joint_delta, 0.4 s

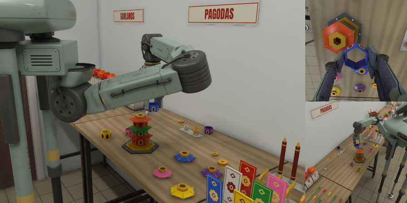R joints 20 105 -71 125 -68 96 -14, 481 264 185, 1 0 -100, 84 54 1, 45. Torso joints 617. Base. Camera 402 -844 507, 7 96 -27, 100 -7 1

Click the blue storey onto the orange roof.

R493514517563535474602491 B500500500
